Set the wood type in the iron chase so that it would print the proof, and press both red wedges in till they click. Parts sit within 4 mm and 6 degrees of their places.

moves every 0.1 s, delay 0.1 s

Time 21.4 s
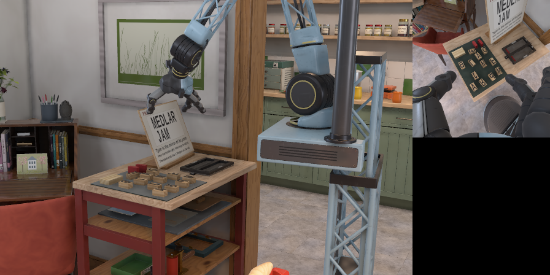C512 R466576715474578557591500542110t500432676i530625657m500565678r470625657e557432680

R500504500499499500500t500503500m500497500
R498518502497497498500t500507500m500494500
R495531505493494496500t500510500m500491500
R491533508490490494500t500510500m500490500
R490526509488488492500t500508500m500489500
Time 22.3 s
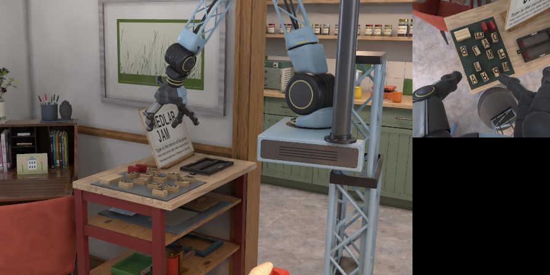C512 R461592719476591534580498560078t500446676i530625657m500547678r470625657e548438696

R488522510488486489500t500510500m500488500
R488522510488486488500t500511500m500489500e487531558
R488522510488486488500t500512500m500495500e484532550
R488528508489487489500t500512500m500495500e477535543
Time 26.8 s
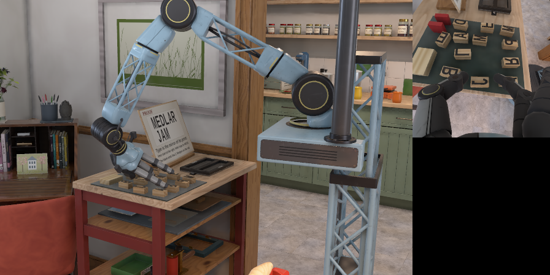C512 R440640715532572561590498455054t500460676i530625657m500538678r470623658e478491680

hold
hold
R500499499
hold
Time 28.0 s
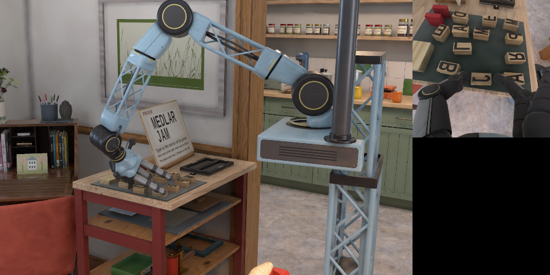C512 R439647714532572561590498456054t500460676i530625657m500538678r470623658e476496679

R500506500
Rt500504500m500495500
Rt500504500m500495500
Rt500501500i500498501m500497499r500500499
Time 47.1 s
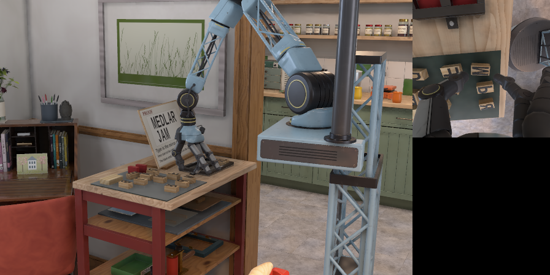C512 R484641750502600499578498437054t500460675i530624657m500537678r470624657e535468741

hold
R500504501
R500508503500501500500
R500512503
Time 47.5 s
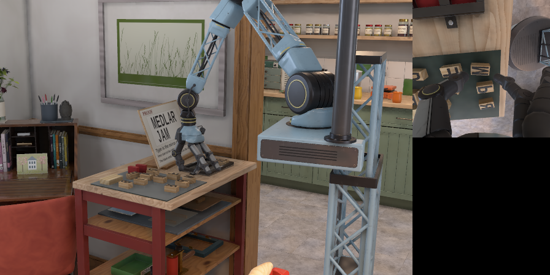C512 R484641750502600499578498437054t500460675i530624657m500537678r470624657e535469742

R500513502
R500512500
R500510500t500501500m500498500
R500507500t500504500m500495500e493504499
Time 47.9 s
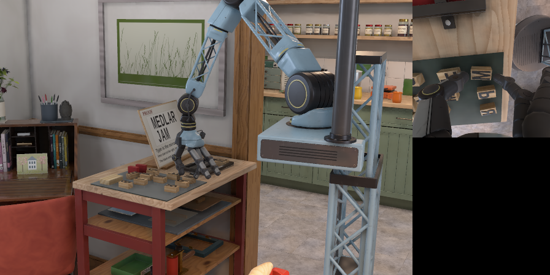C512 R484646751502600499577498436054t500460675i530624657m500537678r470624657e532473744

Rm500495500e495502499
R500502500t500504500m500495500
Rt500500501m500498499
Rt500501500i500497503m500497499r500497503
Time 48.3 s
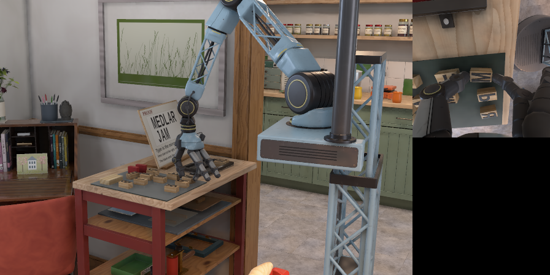C512 R484648751502600499577498436047t500463676i530624657m500534678r470624657e530474744

Ri500495504r500495505
Rt500502500i500495504m500497500
Rr500498502
Ri500497503
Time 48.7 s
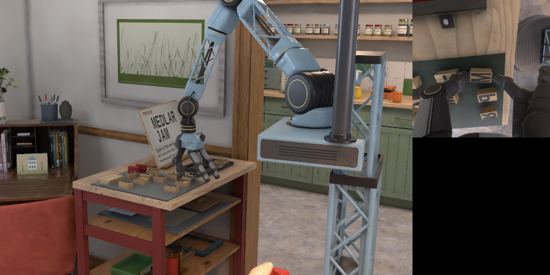C512 R484648751502600499577498436047t500463676i530620661m500533678r470620661e530474744

R500497500t500502499i500497502
R500493500
R501486501i500501499
R503479504
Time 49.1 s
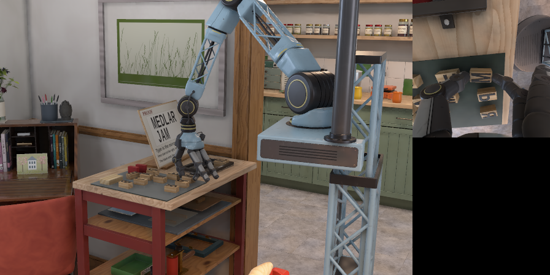C512 R484647751502600499577498436047t500463676i530614666m500533678r470620662e531473744

R508477514500499500500
R515483529499498500500
R522492543499497500500
R528498553500496500500e536507523
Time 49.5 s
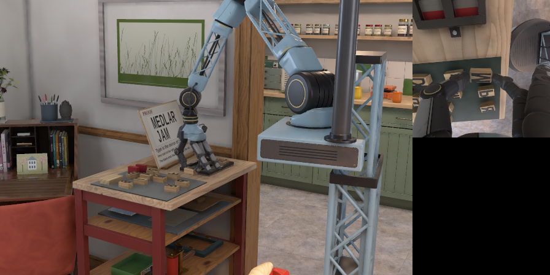C512 R487639756502600499578498437047t500463676i530616664m500533678r470620662e540469745

R531500557500496500500e535509523
R531500557500496500500
R531500558500496500500
R531500558500496500500
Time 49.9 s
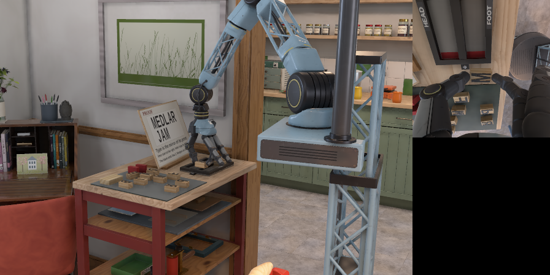C512 R498639778502600498581497442047t500463676i530616664m500533678r470620662e555472755

R530501555501497500500
R527503551501497500500
R521504539
R513504524500498500500
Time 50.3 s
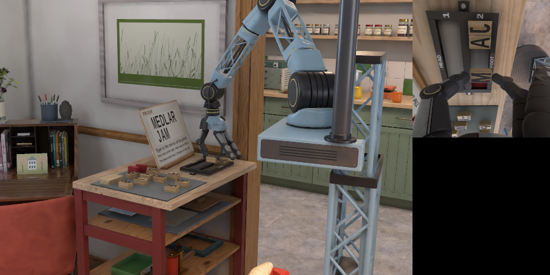C512 R509639801502600498584497446047t500463676i530616664m500533678r470620662e568479764

R506502510
hold
R500500500
R500500500501501500500
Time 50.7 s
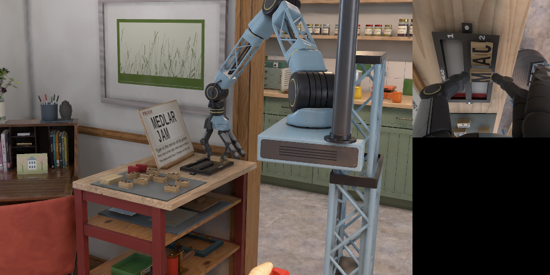C512 R513640808502600498585497448047t500463676i530616664m500533678r470620662e572482767

hold
R499499499
R498500499
R498503499499501499500
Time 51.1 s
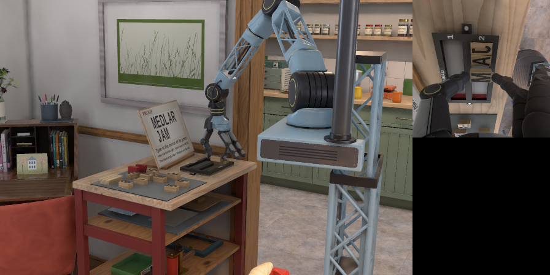C512 R513640808502600499585498447047t500463676i530616664m500533678r470620662e572482766

R499506499498502497500
R499509500
R499509500499501498500
R500507500
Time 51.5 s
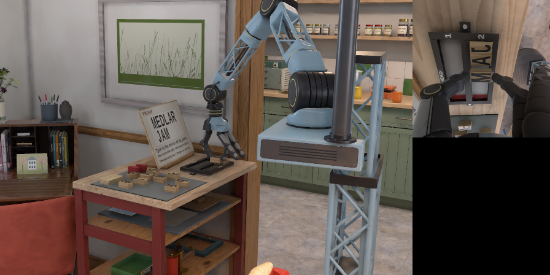C512 R512643807505600497584495445047t500463676i530616664m500533678r470620662e570484768

R500505500
R500504500
hold
R499501500
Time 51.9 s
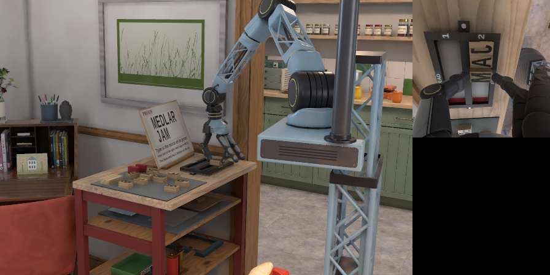C512 R512645807505600497583494445047t500463676i530616664m500533678r470620662e569486769

R499501500
R500502501501500501500
R502503502501500502500
R503503502501500503500t500501500m500496499
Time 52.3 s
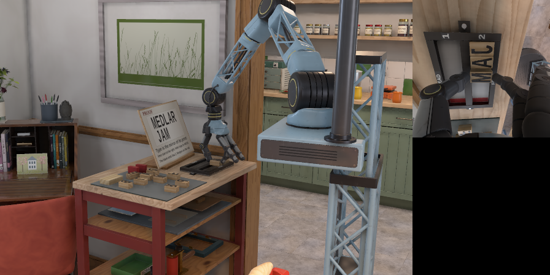C512 R512646808505600497583494445047t500464675i530616664m500534678r470620662e568486769

R503503502501500503500
hold
hold
hold
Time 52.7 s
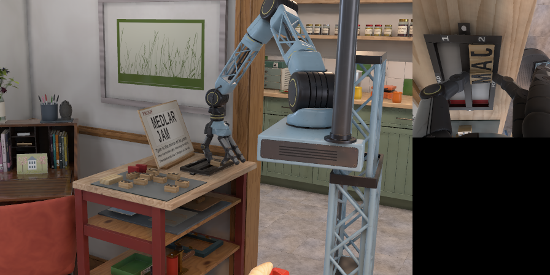C512 R513647808501600498584498445047t500463675i530616664m500534678r470620662e571486769

R501500500
R502500499
R502500499
R502500499i500502498m500497499
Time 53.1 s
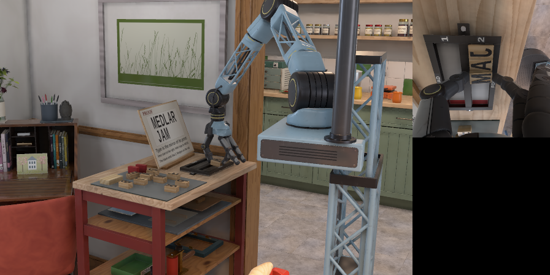C512 R514647808501600498584498445047t500463676i530616664m500534678r470620662e571486769

R501500499t500501500i500501499m500499500
Rt500499500i500501500m500501500
hold
Rt500499500m500502500
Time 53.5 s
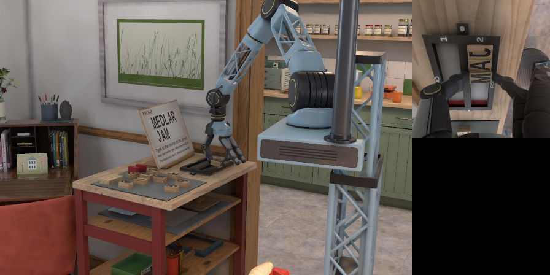C512 R514647808501600498584498445049t500462676i530615665m500534678r470620662e571486769

Rt500499500i500501500m500502500
Ri500498501
R499500501i500499501
R498500501i500501500e494499498
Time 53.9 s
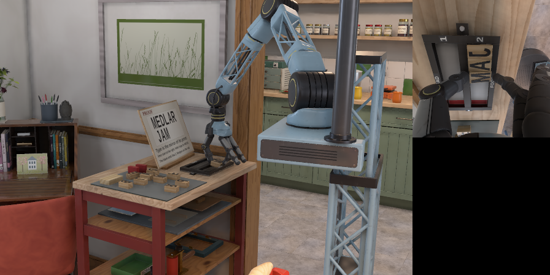C512 R514647808501600498584498445051t500461676i530614666m500536678r470620662e571486769

R498500501e494499498
R498499501i500505496m500501500r500501499e497499499
Ri500507494r500503497
Ri500506495r500504496
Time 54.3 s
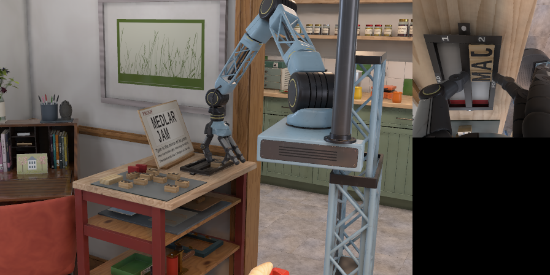C512 R513647808501600498584498445052t500461676i530616664m500537678r470619662e570485769

hold
Ri500505496
Ri500505496r500503497
R500498500i500504496
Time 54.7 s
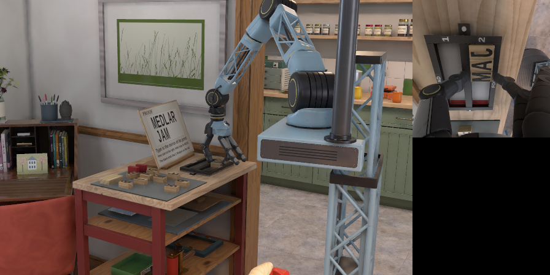C512 R513647809501600498584498445052t500461676i530621660m500537678r470619662e570485769

R500494500r500506494
R498488498501498500500i500503497
R495482495501496500500i500503497
R485482485500489500500t500503500i500504496m500496500
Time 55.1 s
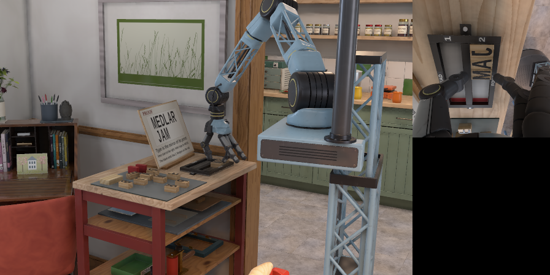C512 R513644808501600499584498446052t500461676i530621661m500537678r470618663e570484768

R473489473499479500500t500505500m500495500
R461497463500471500500m500495500
R453500456500465500500t500505500m500495500
R450499453500463500500t500505500m500495500
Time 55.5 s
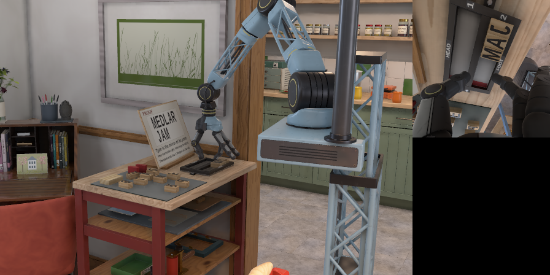C512 R501640797501600500597498475043t500465676i530620661m500532678r470619662e567481765

R451499452500462500500t500501500m500499500
R451500452500462500500t500502500i500503497m500497499r500504496
R451500451500462500500t500501500i500505496m500499500r500506495
R450500450500463500500i500505496m500498500e467509495
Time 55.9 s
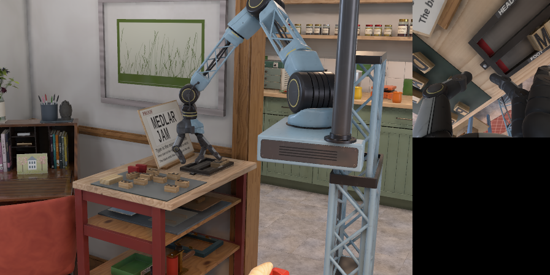C512 R482640777502600501596498528037t500468676i530619662m500528678r470618662e557482763

R450500451500463500500t500501500i500503497m500498500r500503497e467510495
R452501453499464500500t500502500i500499500m500497500r500499501e468513496
R456503458499466500500t500501500i500502498m500499500r500502498
R466504467500474501500m500501500
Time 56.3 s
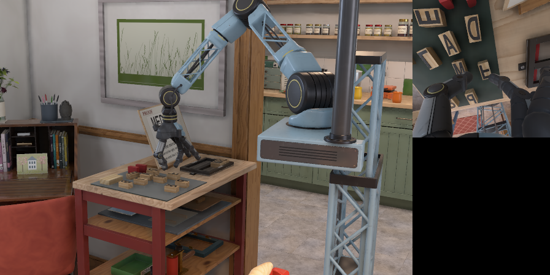C512 R463640758502600501570498572033t500470676i530621660m500526678r470622659e543486761

R478504479500484501500
R490502490500492501500r500503497
R497501497m500501500
hold
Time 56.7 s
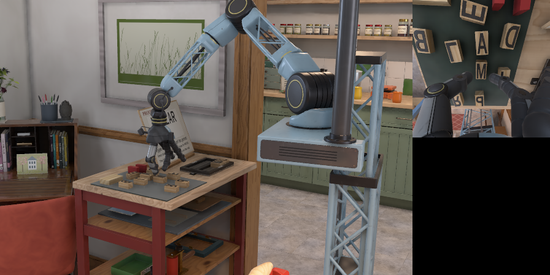C512 R455641750501600502553498585034t500470676i530624657m500527678r470622659e536490761

hold
hold
R500503501
R500507501500501500500
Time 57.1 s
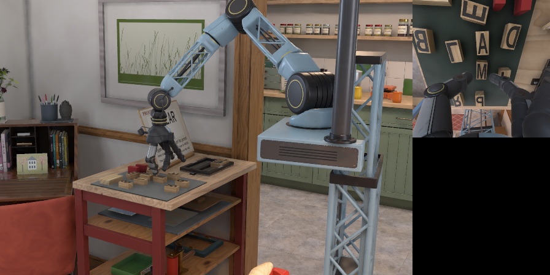C512 R455641750501600502553498585034t500470676i530624657m500528678r470622659e536490761

R500512501
R500513501
R500512500
R500509500t500501500m500499500r500502498
